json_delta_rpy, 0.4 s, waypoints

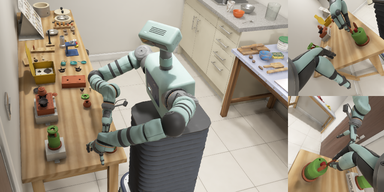R 373 125 113, 6 13 -99, 48 86 14, 0, tips 13 31 105, 13 50 106, 6 37 59. L 451 252 104, -1 0 -100, -37 93 0, 81, tips 13 10 103, 18 -89 104, 3 -90 105. Base. Camera 622 1217 1164, -29 -75 -59, -95 32 7

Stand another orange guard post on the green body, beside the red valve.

{"right": {"position": {"x": 0.2, "y": 0.0, "z": -8.4}, "thumb": {"thumb_x": 0.8, "thumb_y": 5.6, "thumb_z": -1.5}, "index": {"index_x": 0.8, "index_y": -5.4, "index_z": -1.5}, "middle": {"middle_x": -0.1, "middle_y": -0.1, "middle_z": 0.7}}, "base": {"forward": 0.0, "left": 0.2, "turn_left": 0.0}}
